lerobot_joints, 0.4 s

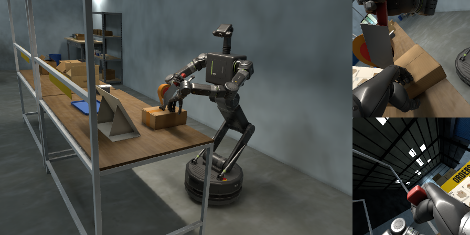R joints 51 31 -79 112 105 58 1, 472 27 1121, 47 84 26, 63 -53 57, 0, tips 15 58 98, 20 34 73, 4 33 73, -9 29 73, -22 36 96. L joints 68 22 -60 60 95 -79 -65, 551 79 898, 0 -2 -100, 9 100 -2, 51, tips 15 -13 125, 21 -79 125, 4 -79 125, -13 -81 122, -27 -83 110. Torso joints 307. Base. Camera 1749 1498 1491, -61 -72 -32, -77 63 5
{"right_j1.pos": 50.9, "right_j2.pos": 31.1, "right_j3.pos": -79.0, "right_j4.pos": 112.3, "right_j5.pos": 104.7, "right_j6.pos": 57.5, "right_j7.pos": 0.8, "right_grip.pos": 0, "right_thumb_x.pos": 15.3, "right_thumb_y.pos": 58.4, "right_thumb_z.pos": 97.6, "right_index_x.pos": 19.7, "right_index_y.pos": 34.0, "right_index_z.pos": 72.9, "right_middle_x.pos": 4.5, "right_middle_y.pos": 33.4, "right_middle_z.pos": 73.1, "right_ring_x.pos": -9.1, "right_ring_y.pos": 28.7, "right_ring_z.pos": 72.5, "right_little_x.pos": -22.3, "right_little_y.pos": 35.6, "right_little_z.pos": 96.4, "left_j1.pos": 68.1, "left_j2.pos": 21.6, "left_j3.pos": -60.1, "left_j4.pos": 60.4, "left_j5.pos": 94.7, "left_j6.pos": -78.6, "left_j7.pos": -65.2, "left_grip.pos": 53, "left_thumb_x.pos": 14.7, "left_thumb_y.pos": -13.3, "left_thumb_z.pos": 124.7, "left_index_x.pos": 21.1, "left_index_y.pos": -79.3, "left_index_z.pos": 125.2, "left_middle_x.pos": 4.3, "left_middle_y.pos": -79.5, "left_middle_z.pos": 125.0, "left_ring_x.pos": -12.6, "left_ring_y.pos": -80.9, "left_ring_z.pos": 121.6, "left_little_x.pos": -27.2, "left_little_y.pos": -82.7, "left_little_z.pos": 109.5, "t1.pos": 306.7, "forward.pos": 0.0, "left.pos": 0.0, "turn_left.pos": 0.0}

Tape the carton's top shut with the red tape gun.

{"right_j1.pos": 45.0, "right_j2.pos": 31.1, "right_j3.pos": -85.4, "right_j4.pos": 113.7, "right_j5.pos": 86.8, "right_j6.pos": 64.9, "right_j7.pos": 2.5, "right_grip.pos": 0, "right_thumb_x.pos": 20.0, "right_thumb_y.pos": 77.5, "right_thumb_z.pos": 72.1, "right_index_x.pos": 19.8, "right_index_y.pos": 35.7, "right_index_z.pos": 69.8, "right_middle_x.pos": 5.6, "right_middle_y.pos": 33.9, "right_middle_z.pos": 70.2, "right_ring_x.pos": -9.0, "right_ring_y.pos": 29.2, "right_ring_z.pos": 65.6, "right_little_x.pos": -21.6, "right_little_y.pos": 35.1, "right_little_z.pos": 96.0, "left_j1.pos": 68.0, "left_j2.pos": 21.4, "left_j3.pos": -60.7, "left_j4.pos": 60.3, "left_j5.pos": 94.0, "left_j6.pos": -78.4, "left_j7.pos": -64.9, "left_grip.pos": 55, "left_thumb_x.pos": 14.6, "left_thumb_y.pos": -13.6, "left_thumb_z.pos": 124.7, "left_index_x.pos": 21.1, "left_index_y.pos": -81.4, "left_index_z.pos": 126.1, "left_middle_x.pos": 3.3, "left_middle_y.pos": -82.5, "left_middle_z.pos": 126.0, "left_ring_x.pos": -12.6, "left_ring_y.pos": -81.0, "left_ring_z.pos": 121.5, "left_little_x.pos": -27.3, "left_little_y.pos": -82.6, "left_little_z.pos": 109.5, "t1.pos": 305.7, "forward.pos": 0.1, "left.pos": 0.0, "turn_left.pos": 0.0}
